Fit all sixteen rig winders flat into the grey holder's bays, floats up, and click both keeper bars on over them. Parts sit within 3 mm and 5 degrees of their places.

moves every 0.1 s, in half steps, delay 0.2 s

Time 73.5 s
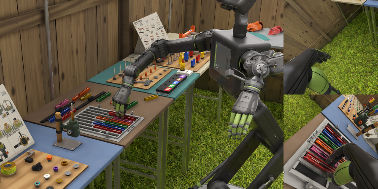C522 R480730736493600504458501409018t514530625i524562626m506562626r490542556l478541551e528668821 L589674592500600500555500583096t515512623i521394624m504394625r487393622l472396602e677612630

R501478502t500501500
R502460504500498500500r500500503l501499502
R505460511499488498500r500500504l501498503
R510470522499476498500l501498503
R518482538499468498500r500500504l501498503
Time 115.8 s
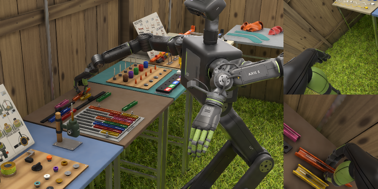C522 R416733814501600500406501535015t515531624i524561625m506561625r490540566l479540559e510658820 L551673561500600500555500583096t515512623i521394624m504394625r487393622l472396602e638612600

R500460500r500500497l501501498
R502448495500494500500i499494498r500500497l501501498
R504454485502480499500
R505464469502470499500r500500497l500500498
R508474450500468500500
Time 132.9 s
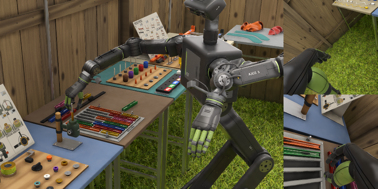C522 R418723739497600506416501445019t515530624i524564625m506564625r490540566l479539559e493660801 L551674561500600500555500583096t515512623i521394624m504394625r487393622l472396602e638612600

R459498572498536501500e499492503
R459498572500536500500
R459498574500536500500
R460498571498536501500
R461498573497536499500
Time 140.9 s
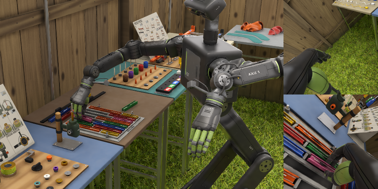C522 R429729727493600504458501409014t515533624i523562625m506561625r490542556l478542551e493663799 L551674561500600500555500583096t515512623i521394624m504394625r487393622l472396602e638612600

R506502499t500511497r500501500
hold
R503500501
hold
Rt500508498i500495499m500496499
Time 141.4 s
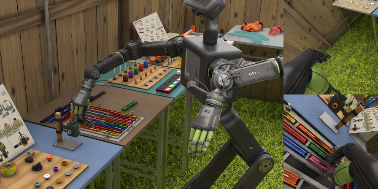C522 R429730727492600504458501409014t514533624i523562625m506561625r490543556l478542551e493664799 L550674561500600500555500583096t515512623i521394624m504394625r487393622l472396602e638612600

Rt500503500i500498500m500499500
Rt500499500i500501500m500501500
Rt500498500i500502500m500502500
hold
hold
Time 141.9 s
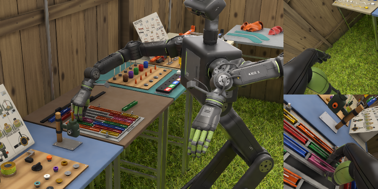C522 R429730727493600504458501409016t514532625i524562626m506562625r490543556l478542551e493664799 L550674561500600500555500583096t515512623i521394624m504394625r487393622l472396602e638612600

R501494502t500499500r500499501l500500501
R501478502t501499500r500498503l500499504
R499460503500502500500r500497504l501497504e500478509
R500460509500516500500r500499506l500499504e502474514
R500470520499530498500r500500504l500500503e510478522
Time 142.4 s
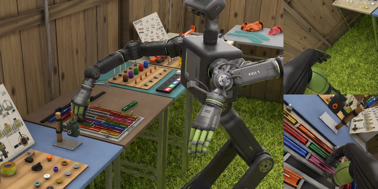C522 R430729727493600505458501409019t514530624i524564626m506564625r490542557l478541552e493664800 L551674561500600500555500583096t515512623i521394624m504394625r487393622l472396602e638612600

R499482540497536499500r500500502l500500503
R498492558497538499500r500500502
R498500576499538498500r500500502l500500502
R496500590499538498500r500500502l501500502
R495498597499538498500r500500502
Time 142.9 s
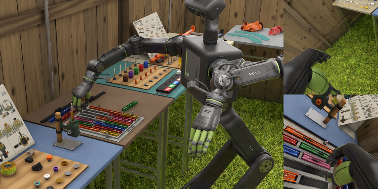C522 R429722735494600505436501423019t515530624i524564626m506564625r490540563l478539558e497658806 L551674561500600500555500584096t515512623i521394624m504394625r487393622l472396602e638612600

R495498595497538499500
R495498595497538499500
R495498595499536498500
R494500596499538498500
R494500596497538499500
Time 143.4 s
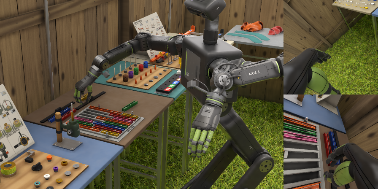C522 R428722760498600505413500451019t515530624i524564626m506564625r490540566l479539560e507656818 L551674561500600500555500583096t515512623i521394624m504394625r487393622l472396602e638612600

R495498597498538501500
R495498595500538500500
R495498595499538498500
R496498592497536499500
R496498581498538501500e513490509
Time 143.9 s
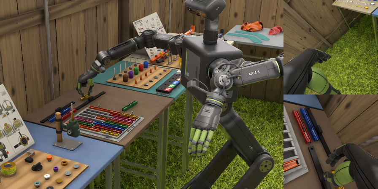C522 R427722786500600504401500485019t515530624i524564626m506564625r490540566l479539560e515654824 L551673561500600500555500583096t515512623i521394624m504394625r487393622l472396602e638612600

R497500565500538500500e504488505
R496506544500538500500e499500498
R497514528498538501500e491504495
R499520512498536501500e487510491
R499520503498534501500e484510490
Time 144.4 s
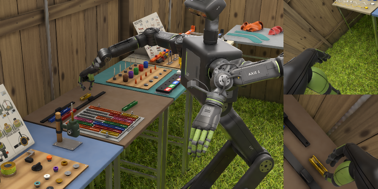C522 R426723806501600502402501520019t515530624i524564626m506564625r490540566l479539560e518652826 L551673561500600500555500583096t515512623i521394624m504394625r487393622l472396602e638612600

R502514499500522500500e490510492
R499502498500508500500e497504497
R502500499
hold
R501500502t500496500i500504500m500505500
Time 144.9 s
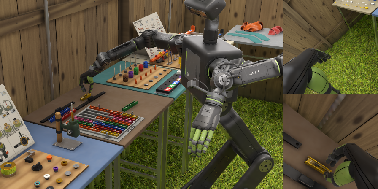C522 R426727808501600501410501543019t515530624i524564626m506564625r490540566l479539560e516654824 L551673561500600500555500583096t515512623i521394624m504394625r487393622l472396602e638612600

R500514500
R499528498500502500500
R499528498m500501500
R500518500500500500500t500499500i500501500
R500508500
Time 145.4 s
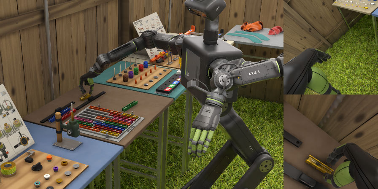C522 R426730808501600500410501543027t515526624i524568626m506568625r490540566l479539560e515655824 L551673561500600500555500583096t515512623i521394624m504394625r487393622l472396602e638612600

hold
hold
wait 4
R499498498
hold
hold
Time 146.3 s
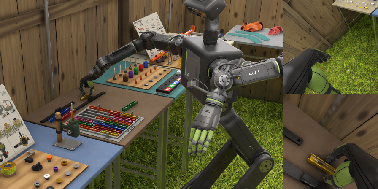C522 R426733808501600500410501543028t515525624i524568626m506569625r490540566l479539560e514656823 L551673561500600500555500583096t515512623i521394624m504394625r487393622l472396602e638612600

hold
Rt500505500i500494500m500495500
hold
Rt500505500i500494500m500495500
Rt500504500i500494500m500495500
Rt500504500i500494500m500495500
Rt500499500i500499500m500494500
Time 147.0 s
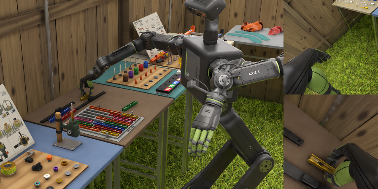C522 R425733807501600500410501543018t515530624i524563626m506564625r490540566l479539560e514656823 L551673561500600500555500583096t515512623i521394624m504394625r487393622l472396602e638612600

Rt501504499i499497499m500499499
Rt501510497i499496498m500498498r500500498l500500498
Rt501515496i499494498m499497498r500500497
Rt501513496m499495498l501500497
R500486500i499493498r500500497
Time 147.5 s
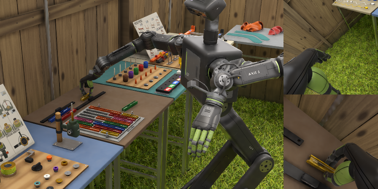C522 R425733807501600500410501543015t515530625i524560626m507561625r490540566l479539559e514656823 L551673561500600500555500583096t515512623i521394624m504394625r487393622l472396602e638612600

R500460500r500500497l501500498
R501448497500492500500r500500497l500500498
R502454490500476500500r500500497l500500498
R501466479502466499500
R502472466502462499500r500501497l500501498
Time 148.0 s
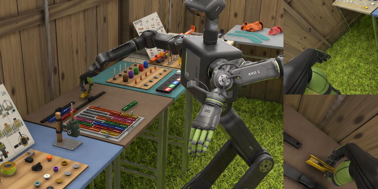C522 R425727807501600500409501541014t514532624i524560626m506561625r490540561l479540555e516654824 L551673561500600500555500583096t515512623i521394624m504394625r487393622l472396602e638612600

R504482452500462500500
R505492440500462500500
R505498434501462502500r499501499l500501498
R506500431501462502500
R506500431502462499500
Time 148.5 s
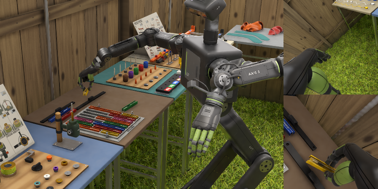C522 R426721797501600502400501508014t514532624i524560626m506561625r491541557l479541553e518652826 L551673561500600500555500583096t515512623i521394624m504394625r487393622l472396602e638612600

R506500431502462499500r500501499
R504498432500464500500e478498486
R505498434500464500500
R506496433500462500500
R506500433500462500500
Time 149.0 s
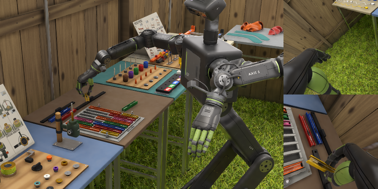C522 R427721778500600503404501472014t514532624i524560626m506561625r490542556l478541551e514653823 L551673561500600500555500583096t515512623i521394624m504394625r487393622l472396602e638612600

R506500433501462502500
R506500433501462502500
R506498433500464500500
R506498433500464500500
R504498438501462502500
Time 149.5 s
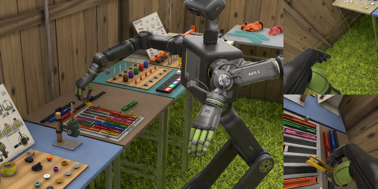C522 R429721760498600504420501440014t514532624i524560626m506561625r490542556l478541551e507655818 L551674561500600500555500583096t515512623i521394624m504394625r487393622l472396602e638612600

R505500449501462502500
R505504463500464500500
R502510477500464500500
R500518487501470502500
R500526496
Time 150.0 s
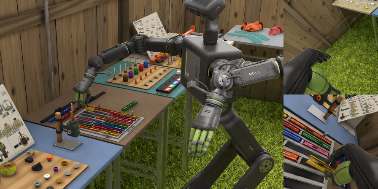C522 R430721745497600503445501416014t514532624i524560626m506561625r490542556l478541551e500658811 L551674561500600500555500583096t515512623i521394624m504394625r487393622l472396602e638612600

R501522502
hold
hold
hold
hold
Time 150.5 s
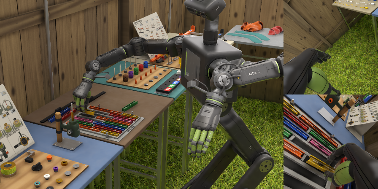C522 R430726743496600503457501410014t514532624i524560626m506561625r490542556l478541551e499661808 L551674561500600500555500583096t515512623i521394624m504394625r487393622l472396602e638612600

R502508499499504498500
R503518497499506498500
R503518497
R502514499500502500500
R504510500e500496500
R508508498
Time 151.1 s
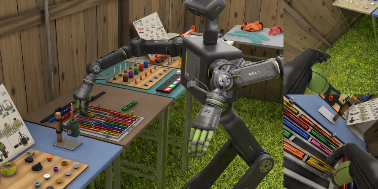C522 R430729742497600503454501411014t514532624i524560626m506561625r490542556l478541551e499662808 L551674561500600500555500583096t515512623i521394624m504394625r487393622l472396602e638612600

hold
hold
hold
Rt502508498i499494498m500496498
Rt501503499i500498499m500498499
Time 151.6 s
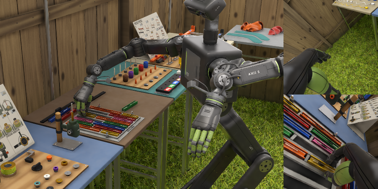C522 R431731742497600503454501411014t514532624i524560626m506561625r490542556l478541551e499662808 L550674561500600500555500583096t515512623i521394624m504394625r487393622l472396602e638612600

Rt500499500i500501500m500501500
Rt500497500i500503500m500503500
Rt500498500m500503500
hold
R501494502t501501500i500503500r500499502l500499501
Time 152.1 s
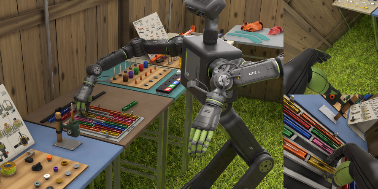C522 R431731742497600503454501411018t514529624i524562626m506563625r490542556l478541551e499662808 L551674561500600500555500583096t515512623i521394624m504394625r487393622l472396602e638612600

R501474502r500499504l500499503
R498454501498502501500l501497504
R496454500498516501500r500499506l501499505
R494470501499528498500
R486484502499534498500i500499500r500499505l500500502
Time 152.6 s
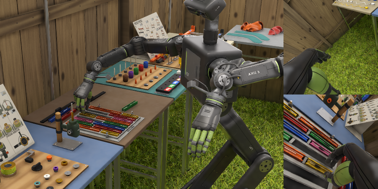C522 R431725742497600502452500412020t515530624i524565626m506564625r490541560l479539554e499660809 L551674561500600500555500583096t515512623i521394624m504394625r487393622l472396602e638612600

R476494500500536500500r500500502l500500502
R469498499500538500500r500500502
R463500502497538499500l500500502
R461498502497536499500
R461498502500536500500e480496476
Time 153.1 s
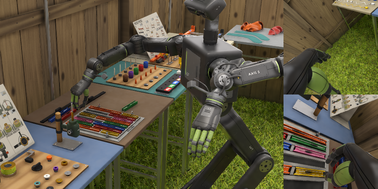C522 R425722742498600503426501433020t515530624i524564626m506564625r490540566l479539558e498658808 L551674561500600500555500583096t515512623i521394624m504394625r487393622l472396602e638612600

R461498501500536500500
R461498502500538500500
R461498502498536501500
R461498502498536501500
R461500502500538500500
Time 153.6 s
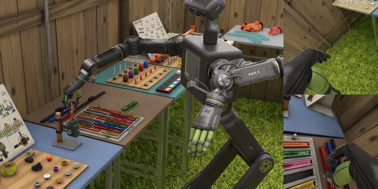C522 R414722743500600503408501462020t515530624i524564626m506564625r490540566l478539559e493658802 L551674561500600500555500583096t515512623i521394624m504394625r487393622l472396602e638612600

R461498502500538500500
R463498502500536500500
R463498502498536501500
R468498502498536501500
R475500503500536500500
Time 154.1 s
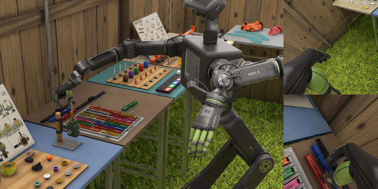C522 R403723743501600502400501496020t515530624i524564626m506564625r490540566l478539559e488660792 L550674561500600500555500583096t515512623i521394624m504394625r487393622l472396602e638612600

R483506501500536500500e485500458
R490514502500536500500e489502461
R496520502500536500500e492506464
R501522502498534501500
R501512502501520502500
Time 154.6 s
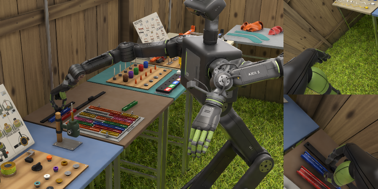C522 R398725743501600501404501529020t515530624i524564626m506564625r490540566l478539559e483661781 L550674561500600500555500584096t515512623i521394624m504394625r487393622l472396602e638612600

R502502504500506500500
hold
R502498504500500500500
R501502502t500498500i500502500m500502500
R499514503
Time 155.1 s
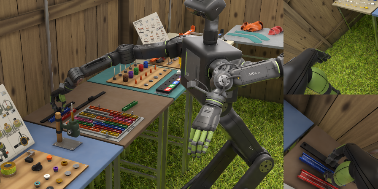C522 R398727743501600500409501541020t515530624i524564626m506564625r490540566l478539559e482662776 L551674561500600500555500583096t515512623i521394624m504394625r487393622l472396602e638612600

R500526504500502500500
R500526504
R501518502
hold
hold
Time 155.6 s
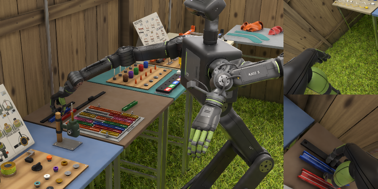C522 R397732744501600501409501542023t514528624i524566626m506566625r490540566l478539559e482665774 L550674561500600500555500583096t515512623i521394624m504394625r487393622l472396602e638612600

R501498502
hold
Rt501505500i500494500m500495500
hold
Ri499494500m500495500
Rt500499500i499498500m500495500
Rt500503499i499497499m500499499
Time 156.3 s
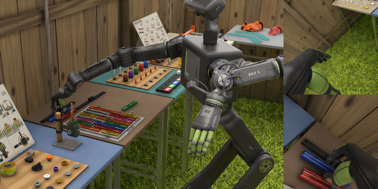C522 R397733744501600501409501542017t515531624i524562626m506563626r490540566l478539559e483665774 L550674561500600500555500583096t515512623i521394624m504394625r487393622l472396602e638612600

Rt501508498i499496498m500498498r500500498l501500499
Rt501513497i499495498m500497498r500500497l501500497
Rm500496498r500500497
R501494502i499494498m500495498r500500497l501500497
R502472504r500500497
